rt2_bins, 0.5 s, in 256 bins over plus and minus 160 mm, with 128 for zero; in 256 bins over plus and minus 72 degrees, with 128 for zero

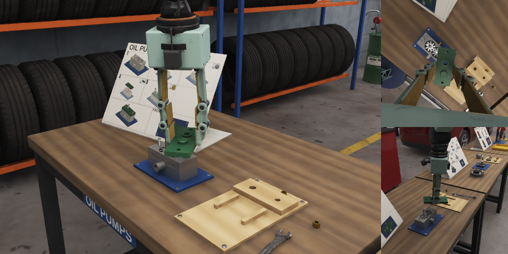R 767 204 139, 4 8 -100, 99 -15 2, 57. Base. Camera 873 -644 467, -10 93 -34, 99 11 -1

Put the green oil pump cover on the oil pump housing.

0 107 162 137 121 130 196 186 128 128 128
